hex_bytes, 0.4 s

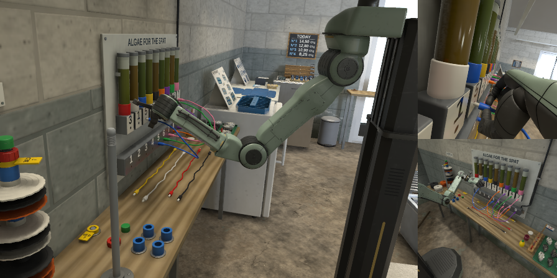R -206 369 1318, -36 78 51, 23 -45 86, 2, tips 23 39 128, 25 67 132, 8 54 75, -14 52 67. Camera 1400, 2 31 95, 100 -5 0

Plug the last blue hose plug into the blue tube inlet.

83980081D8098087F7FFF7FF80E7FE8007E87ED800800800800800800
